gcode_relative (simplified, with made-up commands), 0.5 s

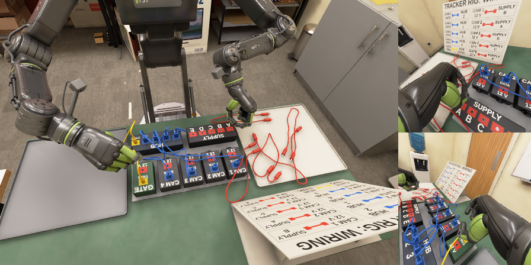R 586 -121 174, -7 56 -83, 76 57 32, 11, tips 17 29 106, 17 66 108, 6 44 74, -10 40 66, -21 39 60. L 511 197 120, 33 -25 -91, -66 -75 -3, 0, tips 17 -40 106, 20 -51 108, 6 -44 69, -10 -41 62, -21 -40 55. Base. Camera 847 -27 625, -54 16 -82, 21 98 5

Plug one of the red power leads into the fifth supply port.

T1 G91 G1 X-0.2 Y0.6 Z0.2 A-0.1 B0.0 C0.0 S11.3
T2 G91 G1 X-0.2 Y0.5 Z0.1
T2 M100 (ring) 0.1 0.1 -0.9
M100 (base) -6.3 -45.5 7.1
